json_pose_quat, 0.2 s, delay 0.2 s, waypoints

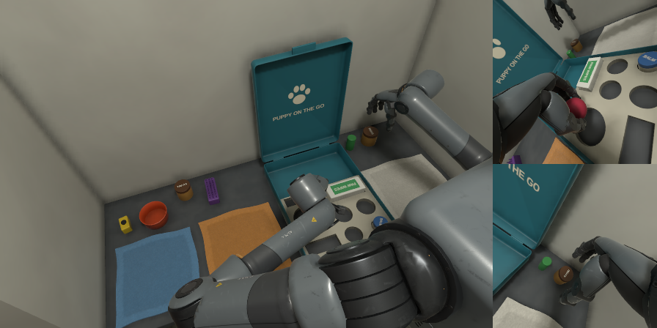R 556 -324 178, 0 1 -100, 99 -14 -1, 80, tips 17 -2 124, 28 94 125, 6 95 125, -17 95 121. L 412 27 117, 1 1 -100, -66 75 0, 41, tips 17 -17 123, 26 -74 124, 6 -76 124, -14 -43 56. Base. Camera 6 382 930, 61 -23 -76, -44 -89 -9
{"right": {"position": [0.556, -0.324, 0.178], "rotation": [0.004, -0.755, -0.655, 0.000], "gripper": 0.080, "thumb": [0.017, -0.002, 0.124], "index": [0.028, 0.094, 0.125], "middle": [0.006, 0.095, 0.125], "ring": [-0.017, 0.095, 0.121]}, "left": {"position": [0.412, 0.027, 0.117], "rotation": [0.008, -0.354, 0.935, 0.002], "gripper": 0.041, "thumb": [0.017, -0.017, 0.123], "index": [0.026, -0.074, 0.124], "middle": [0.006, -0.076, 0.124], "ring": [-0.014, -0.043, 0.056]}, "base": [0.000, 0.000, 0.000]}

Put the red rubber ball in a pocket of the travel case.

{"right": {"rotation": [0.002, -0.750, -0.661, 0.000], "gripper": 0.079, "index": [0.028, 0.095, 0.125]}, "left": {"position": [0.368, 0.001, 0.117], "rotation": [0.005, -0.257, 0.966, 0.001], "gripper": 0.027, "thumb": [0.018, -0.025, 0.122], "index": [0.026, -0.071, 0.123], "middle": [0.006, -0.072, 0.123], "ring": [-0.013, -0.042, 0.057]}}
